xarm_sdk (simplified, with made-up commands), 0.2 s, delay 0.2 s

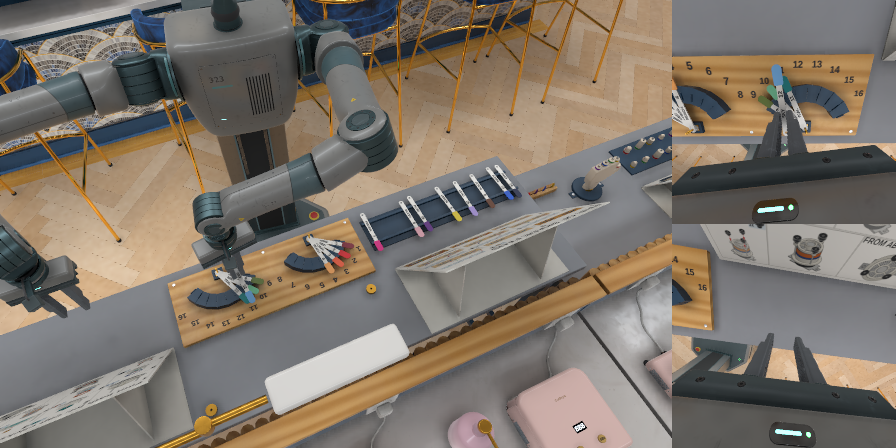R 532 -482 113, 0 0 -100, 14 -99 0, 38. L 517 -119 71, -1 1 -100, 27 -96 -1, 10. Base. Camera 1054 -22 1067, -51 15 -85, 27 96 1
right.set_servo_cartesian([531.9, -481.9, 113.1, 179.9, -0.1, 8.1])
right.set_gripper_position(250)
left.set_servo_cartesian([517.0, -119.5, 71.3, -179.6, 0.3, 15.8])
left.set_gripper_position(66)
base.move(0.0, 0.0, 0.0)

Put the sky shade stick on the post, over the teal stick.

right.set_servo_cartesian([532.0, -481.5, 113.1, 179.9, -0.1, 8.1])
left.set_servo_cartesian([525.0, -161.7, 62.6, -180.1, 0.1, 15.8])
left.set_gripper_position(0)
